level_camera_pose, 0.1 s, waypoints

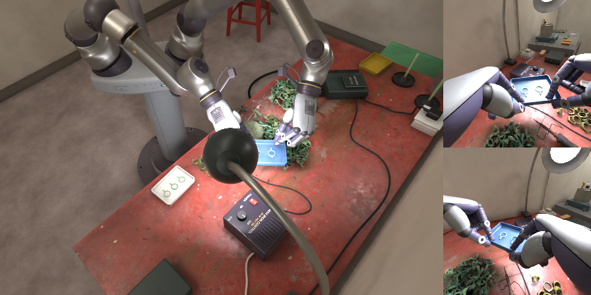R 44 676 521, 57 82 -3, 10 -11 -99, 0, tips 17 40 137, 23 57 137, 5 32 82, -11 28 73. L 130 678 517, -49 87 -9, -15 1 99, 0, tips 17 -41 138, 23 -55 138, 6 -34 89, -11 -28 77. Camera 817, -5 80 59, 100 6 0
R511669380557582497510489401000t500500500i500500500m500500500r500500500 L533669379451587491485501599000t500500500i500500500m500500500r500500500

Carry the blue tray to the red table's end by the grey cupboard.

R503669372556583497510490401000t500504499i500497499m500501504r500500502 L522669371451587490483502599000t501490498i499507498m500501498r500500499
